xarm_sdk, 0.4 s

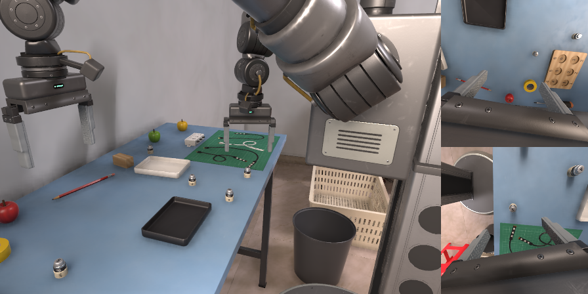R 318 -16 80, 0 0 -100, 91 42 0, 110. L 507 414 192, 0 0 -100, 0 100 0, 110. Base. Camera 58 728 370, 40 -85 -35, -91 -42 0
right.set_servo_cartesian([317.8, -15.8, 79.7, 179.8, -0.1, 114.6])
right.set_gripper_position(850)
left.set_servo_cartesian([507.4, 413.8, 191.9, -180.0, -0.1, -180.0])
left.set_gripper_position(850)
base.move(0.0, 0.0, 0.0)

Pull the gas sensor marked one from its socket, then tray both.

right.set_servo_cartesian([314.2, -6.8, 78.0, 179.8, -0.1, 114.7])
right.set_gripper_position(541)
left.set_servo_cartesian([507.2, 413.9, 192.1, -180.0, 0.0, -180.0])
